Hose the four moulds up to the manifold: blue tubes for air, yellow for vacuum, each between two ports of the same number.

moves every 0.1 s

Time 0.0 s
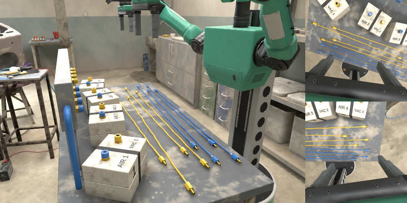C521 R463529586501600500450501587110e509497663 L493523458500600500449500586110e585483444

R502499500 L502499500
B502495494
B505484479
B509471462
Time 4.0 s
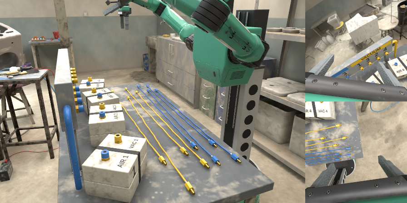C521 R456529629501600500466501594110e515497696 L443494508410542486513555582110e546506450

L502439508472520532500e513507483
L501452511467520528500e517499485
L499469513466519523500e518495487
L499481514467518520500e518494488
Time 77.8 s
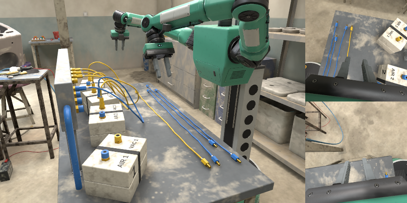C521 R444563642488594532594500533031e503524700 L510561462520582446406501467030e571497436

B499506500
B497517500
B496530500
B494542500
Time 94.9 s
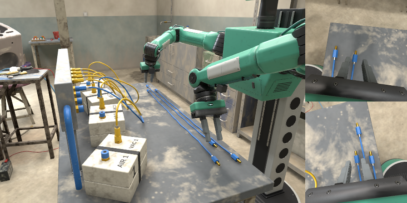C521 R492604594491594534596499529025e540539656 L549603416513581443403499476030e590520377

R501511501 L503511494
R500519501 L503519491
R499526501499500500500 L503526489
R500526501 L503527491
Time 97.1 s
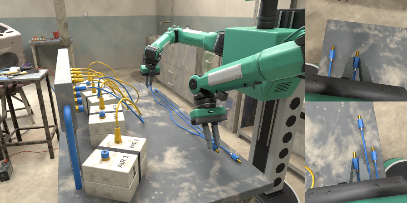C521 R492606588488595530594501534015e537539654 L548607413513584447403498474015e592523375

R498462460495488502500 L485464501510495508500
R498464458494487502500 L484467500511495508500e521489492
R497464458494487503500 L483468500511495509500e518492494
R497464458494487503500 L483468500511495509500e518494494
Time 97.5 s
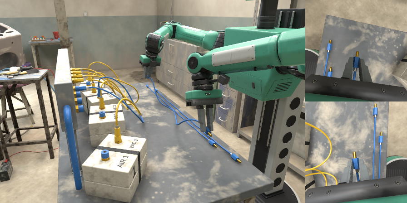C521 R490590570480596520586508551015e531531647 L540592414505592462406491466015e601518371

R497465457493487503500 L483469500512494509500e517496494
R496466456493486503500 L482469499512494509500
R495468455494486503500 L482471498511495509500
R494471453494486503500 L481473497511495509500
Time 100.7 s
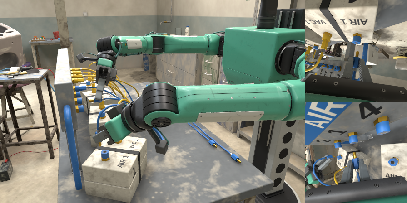C521 R451573433488573433474563573015e502542551 L463579383429557542450501414015e595547369

hold
hold
R501499502 L501498503
R501499503
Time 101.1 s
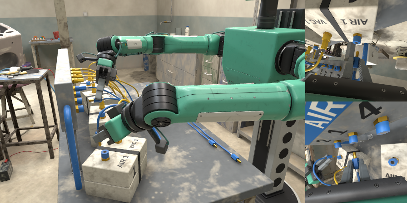C521 R451573433488573433475563573015e502542551 L463579383429557542450501414015e595547369

R501499504499499500500
hold
hold
hold
hold
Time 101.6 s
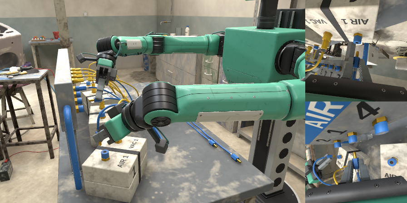C521 R451573434489573432474564573015e502543552 L463579383429557542450501414015e595547369

R498498501500501500500 L503501502
R495498501 L505504502
R495498500 L505505502
R495498500 L505504502
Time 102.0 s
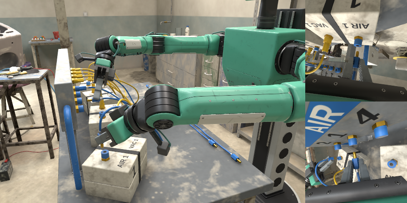C521 R449573433488573432474564573015e502543551 L464581383429557542450501414015e596548369

R495498501 L505502501
R496498501 L504502501
R497498501 L502502502
R496499500 L501504502
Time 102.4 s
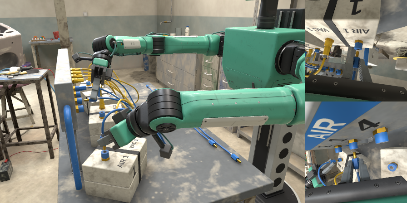C521 R447573433488573432474564573015e503543549 L465583383429557542450501414015e598549368

R494499499 L501505502
R494499498 L501507502
R492500499500501500500 L501510501
R490500498500501501500 L500513501499501499500
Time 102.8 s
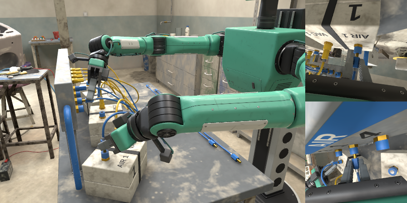C521 R444573432489573433475564573015e504543545 L465585383429557541450500413015e598551368

R487501498499502502500 L499520501499501496500
R485502499499503503500 L498524500499500494500
R481504498499504503500 L497531500498500493500
R480505498499505503500 L497534499498501493500
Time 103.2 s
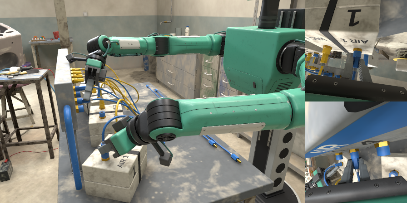C521 R441573431487573433474563573015e506544539 L465588383430558542449501414016e595552370

R481505499 L497535499
R482504499 L498533499
R488502499499502501500 L499523500498500495500
R495500500500501500500 L501511501499500498500
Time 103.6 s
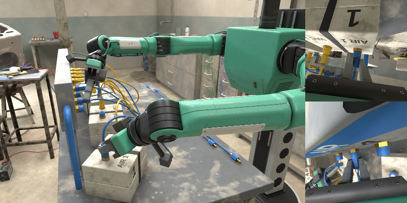C521 R441573431487572432474564573015e506544538 L465588383429557542449501414015e595553370

R500499501500501500500 L501503502499500499500
R503498502500500500500 L501497502499500500500
R504498502 L501495502
hold
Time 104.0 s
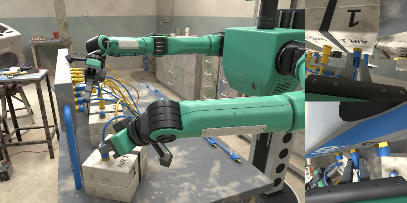C521 R441573431488573432475563573015e505543542 L465588383430557542449501414015e597552368

L501495502500500501500
R503498502500500499500
hold
hold
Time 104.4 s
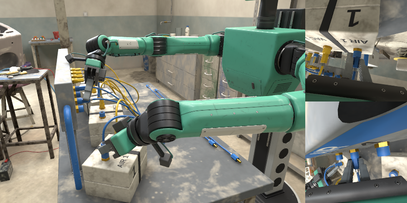C521 R441573431488573433475564573015e505543542 L465588383430557542449501414015e598552368

L502498502500500500500
hold
hold
hold
L502498502
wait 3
R504498502500499500515 L502498502500500500516
hold
hold
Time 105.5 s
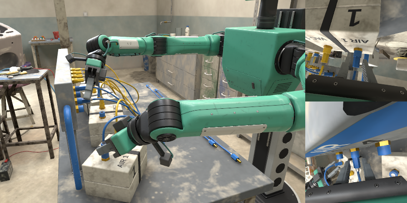C521 R442572431489573433474563573030e505543542 L465588383430557542449501414031e598552368

hold
hold
R502495506 L503496499
R504486514 L510489496500500501500
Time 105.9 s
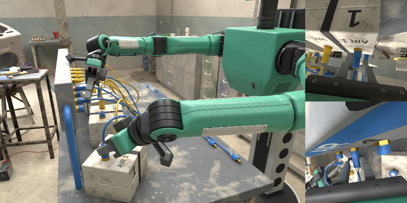C521 R442572432489573433475563573030e505543543 L466588383430557542449501414031e598552368

R507476524501503500500 L518481493499500500500
R513469533503506500500 L524477491497501498500
R518469539505509500500 L525473492495503496500
R520476543506511499500 L524471494493504495500
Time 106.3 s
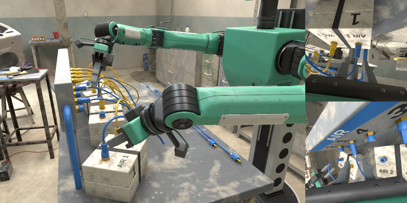C521 R447561445483576437481560578030e501534560 L475578379432561541447498415031e606547365

R520487546507513499500 L524472497492505493500
R519498549507513499500 L525475500491505492500
R518503551507513499500 L526481503491505492500
R518505552507513499500 L528487507491506492500
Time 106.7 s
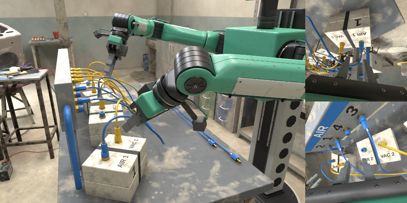C521 R456558465472582450498552585030e502525580 L486568378442573537441493419031e611538363

R518506552507513499500 L531495511491506492500
R518506552507513499500 L532502515491505493500e515490497
R519505552507513499500 L533506518491505493500e513490498
R519506553507513499500e510490532 L534508518491505492500
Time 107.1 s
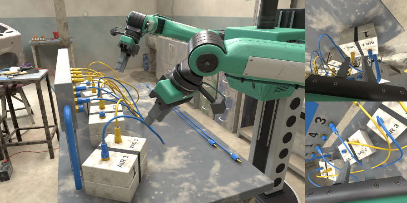C521 R464561488464586464516543589030e505521597 L500569383453583530434489426031e618534362

R518507553508513499500 L534509518491505492500
R518507552508513499500 L533508519491505492500
R518509552507513498500 L534510519491505492500
R518510552507513499500 L534509518492506492500
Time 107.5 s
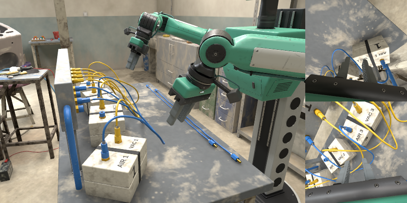C521 R473564510460590481534534588030e510518612 L515573391465592520427487433031e625532361

R519510552508513499500 L534509518492506492500
R519511551508513499500e513499525 L534508518491505492500
R518512551507513499500e514501526 L533508518491505492500
R519514551507514499500e513505525 L533509518491505492500
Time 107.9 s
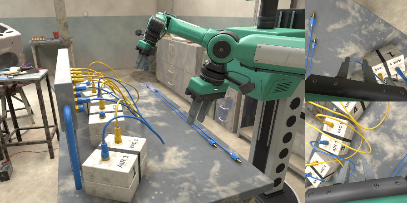C521 R481569532459591498551525582030e517519625 L529577398478597510421488441031e629531360

R519514551508514499500e513506525 L534508518491505493500
R519514550508513499500 L534508518492505493500
R519514550507513499500 L534508517492505492500
R519514550507514499500 L534508517491505492500
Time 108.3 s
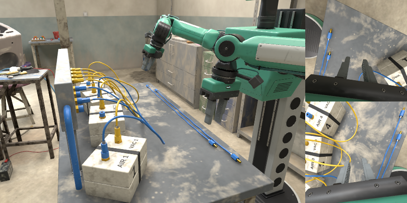C521 R490576554461591516567516572030e524523637 L544581406488599498415489448031e631531360

R519514551508514499500 L534508518491505492500e495495502
R520513550508513499500 L533508518491505492500e493493502
R520513550507513499500 L532510516491505492500e491494502
R520514550507513499500 L530514514491505492500e488497502
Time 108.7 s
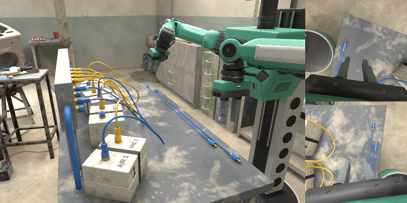C521 R499582576467588533581508559030e533529649 L559586413499599484410492457031e629528361

R518520545508514499500 L524521511492505492500e483500503
R515529537508515499497 L516528508492505493500e478503503
R511534525507514500500 L510531503493504494500e478504503
R506534512506511500500 L505527500495503495497e480507503
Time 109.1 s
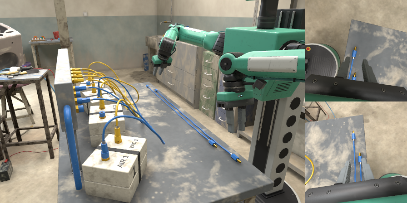C521 R506594592477584549591502540027e539536655 L566597416508595471407497464031e621529362

R503528503505508499500 L502520499497502496497e485506502
R502520500503505499500 L501515499498501498500
R502511500501503500500 L501508500498501499500
R502503501
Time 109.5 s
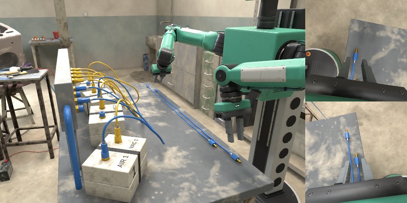C521 R506604593482582555595499532027e534538651 L567604416511594467406499466028e616531363

hold
hold
hold
hold
R501499499 L501500500
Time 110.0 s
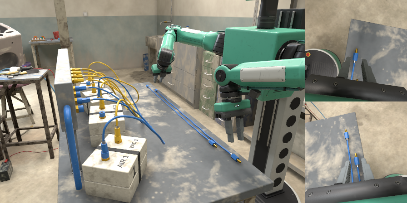C521 R506604593482582555595499532027e534538651 L567604416511594467406499466028e616531363

R501500498 L501500499
hold
L500500499
hold
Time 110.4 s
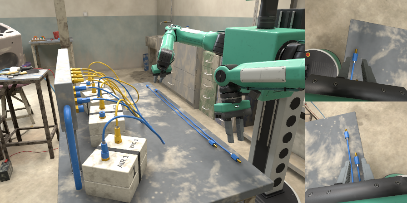C521 R506604593482582555595499532027e534538651 L566605416511594467406499466028e616531363

hold
R499503506500500500495 L502503500
R497509512 L502508499
R495514517 L502511499
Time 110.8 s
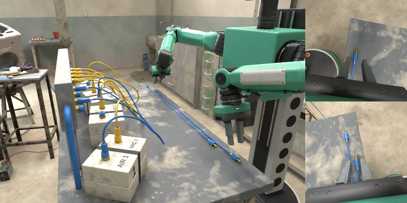C521 R505607596483582555595499532022e536539653 L567607415511594467406499466028e616532362

R494516520 L502512498
R495519519 L502512498
R496521516501500501500 L501512499
R498519509e500503500 L501512499501500500500
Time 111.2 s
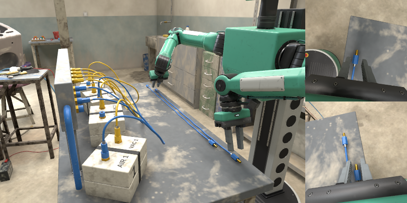C521 R503616604482581556595499532022e541543657 L567613415511594467406499466028e615535362

R500515503e496500497 L501512499
R500510500 L502512499
R501507500500500500516 L502512500
R498503499 L501510500
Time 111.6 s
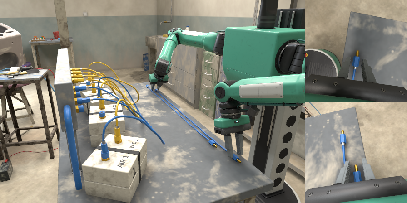C521 R502620604482581556595499532038e540543656 L567618414511594468406500466028e615538362

R495501498 L500507500
R496501499499500500500 L500505500
R498501499499500500495 L500504500
R501501497
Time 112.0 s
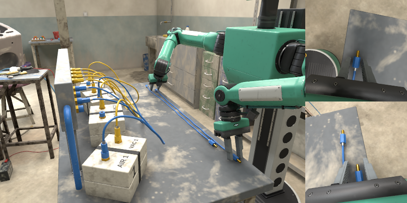C521 R501620604482581556595499531033e539543655 L567620414511594467406500466028e614539362

R504501494500500500493
R506501491
R507501490499500500497
R508501489
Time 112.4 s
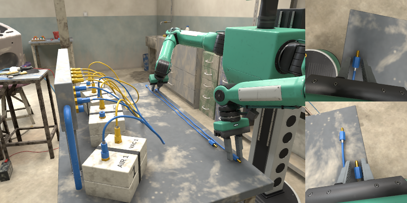C521 R503620601482580557595499531026e536543653 L567620414512594467406500466029e614539362

R507501489
R506500489
R506500489
hold
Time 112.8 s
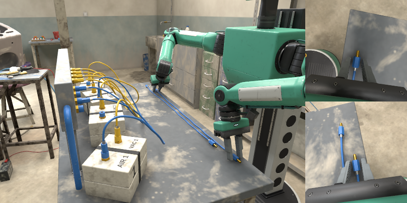C521 R504620597482581556595499532026e533542651 L567620414511594467406500466029e614539362

R503500497499500499474 L501500500500500500472
hold
hold
R502500499499500500500
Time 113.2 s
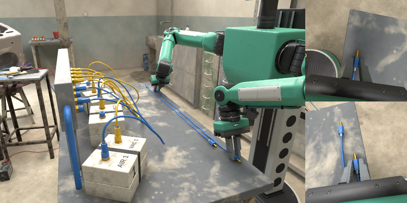C521 R505620597482581556595499532015e533542650 L567620414512594467406500466015e614539362

hold
hold
R503492498 L500494502
R503482495 L499486504
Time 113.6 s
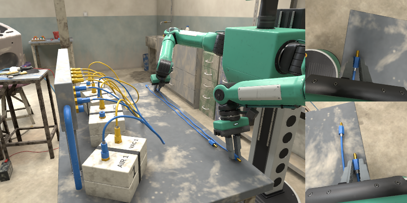C521 R505618596482581556595499532015e533542651 L567619415512594467406500466015e614539362

R503472492499501500500e499489497 L498477505500501500500e497487502
R502466487497502501500e498486496 L497471506500502500500e497484503
R499462477493505503500 L491465507500506500500e495482504
R496460467489508504500 L485462507500509500500e492482505
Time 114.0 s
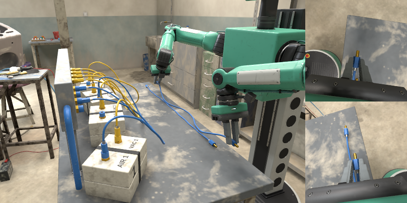C521 R505603588482585550596505526015e533537650 L564605418509594467404500473015e613532363

R495461461487509505500 L480462506500512500500e491480506
R494462459486510505500 L477463506500515500500
R494463459485510505500 L476463506500515500500
R494463459485510505500 L476463506500515500500
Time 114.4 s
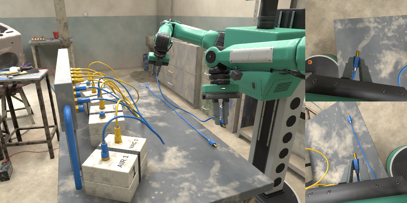C521 R501586570481592533598516509015e528529643 L553589420502594465400500494015e609524366

R492464458485510506500 L476464505500515500500
R491466457485510506500 L474466505500515501500
R490470456485510506500e489483479 L472469504500515501500e490485509
R488474455485510506500e488483477 L471472503500516500500e489486510
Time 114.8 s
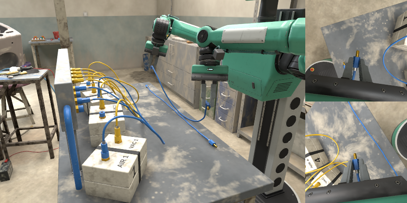C521 R496572551476596516596525489015e523522635 L541574423494594466402500517015e605517370

R486479453485509505500e487488475 L469476502500515500500e488490508
R485484451485509505500e486491475 L467479502500515501500
R483489450485510506500 L464482501500515501500
R481493449485510506500 L463484500500515500500
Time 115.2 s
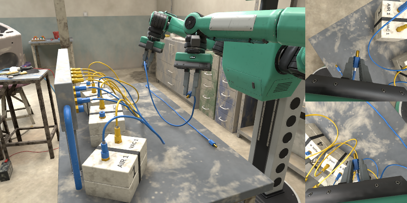C521 R488566529469595498591529469015e516517623 L525566423487594469408500540015e599513374

R479497448484510506500 L461488499500516500500
R478499448484510506500 L459491498500516501500
R478500448485509506500 L458492498500515501500
R478499448485509506500e487502465 L457493498500515501500e479501513
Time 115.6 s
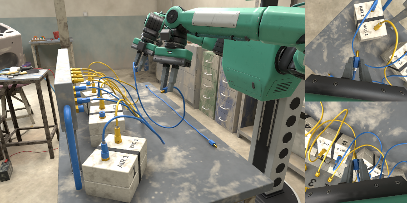C521 R478565506460590483582527449015e509518609 L506562423480594473420500560015e591514378

R478499448485510506500 L457494498500515501500e479501514
R478499449485510507500 L457494498500515501500e478503514
R477499449485510507500 L457494498500516501500
R477499449485510506500 L457494498500516501500
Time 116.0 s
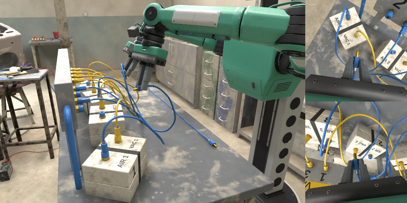C521 R467565483448581471570520431015e505519593 L487559422474594479437500578015e582515385

R478499449485510506500 L457494498500515501500
R477499449485510507500 L457496498500515501500
R477501450485509507500 L459503497500514501500
R477506453485509506500e497518459 L462512496500513501500
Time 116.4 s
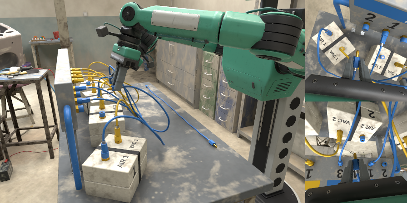C521 R456565460437568463557509419015e502524575 L468560420470594485456500590015e572518393

R478515464487508505500e498520466 L470520495499510500500
R481523476491506505500 L479524496499507500500
R485525487494504503500 L486522497500504501500
R489522494496503502500 L491517498500502501500
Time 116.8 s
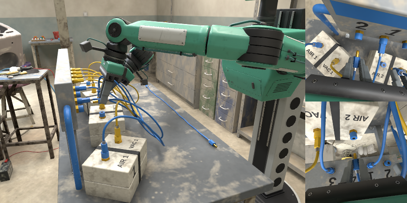C521 R448575450430560461550501413015e501533563 L458570418468594488464500593015e565525397

R493515498497502502500 L495512498500502500500
R496510499498501501500 L497508499
R499505500 L499504500
hold
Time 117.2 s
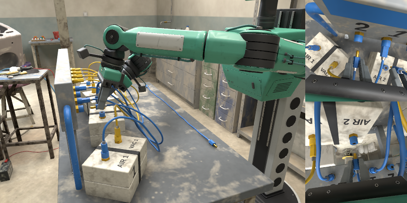C521 R446579449429558460548500413015e500537562 L456573418468594489466500594015e564527398

hold
hold
hold
hold
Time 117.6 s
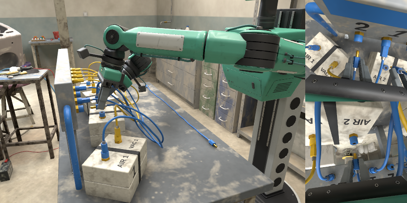C521 R446579449429558460549500413015e500537562 L457573418468594489466500594015e564527398

R501499502 L502498502
hold
hold
hold
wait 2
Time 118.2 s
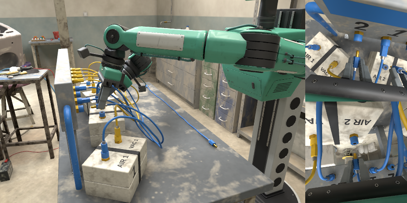C521 R446579450429558460549500413015e500537562 L457573418468594489466500594015e564527398

R503502501 L499499499
R505505501500501501500 L496499497
R506506501 L495499496
R506506500 L496498496
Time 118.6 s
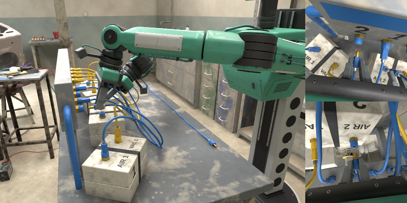C521 R448581450428557461548500412015e500538562 L455573417469594489466500594015e563528400

R505505501 L497498496499500501500
R504504501 L498498497
R502504501 L497499499
R501504501 L496499499
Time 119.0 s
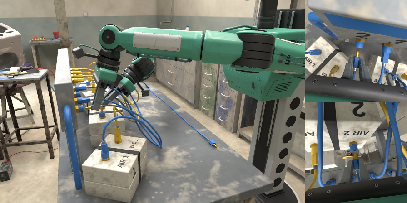C521 R449583450428557461548500412015e500540562 L453573416468594488466500594015e562528401

R501505501 L495499498
R501507501 L494498498
R501510500501500500500e501503496 L493499497
R500513500501500499500 L491500496500499501500e491503513
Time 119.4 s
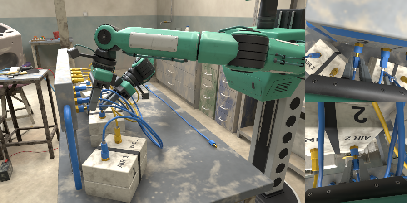C521 R449586450427557461548501412015e500541562 L450572415468594488466500594015e560529404

R499518500502500496500 L489502495499499503500
R497522500503500495500 L488503493
R496529500504500494500 L486504492498500504500
R495533499504500493500 L484505491498500505500
